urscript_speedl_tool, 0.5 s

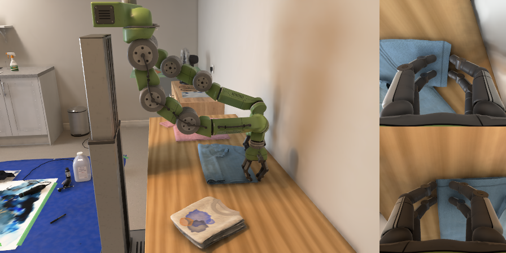R 289 673 1199, -1 100 0, -100 -1 -6, 22, tips 19 -18 147, 18 20 146, -18 20 146, -18 -20 147. L 341 673 1475, 0 100 1, 89 1 -45, 24, tips 19 20 146, 18 -20 146, -18 -20 146, -18 20 147. Base. Camera 688, 0 34 94, 100 1 0

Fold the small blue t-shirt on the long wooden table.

speedl(in_tool([0.000, 0.011, 0.001, 0.01, 0.00, 0.00]), a=5) # right
rq_move(248) # right
set_thumb([0.000, 0.019, 0.000]) # right
set_index([0.000, -0.016, 0.000]) # right
set_middle([0.000, -0.016, 0.000]) # right
set_ring([0.000, 0.015, 0.000]) # right
speedl(in_tool([0.000, -0.013, -0.001, 0.00, 0.00, 0.00]), a=5) # left
rq_move(234) # left
set_thumb([0.000, -0.013, 0.000]) # left
set_index([0.000, 0.009, 0.000]) # left
set_middle([0.000, 0.012, 0.001]) # left
set_ring([0.000, -0.014, 0.000]) # left
set_base([0.000, 0.000, 0.000])
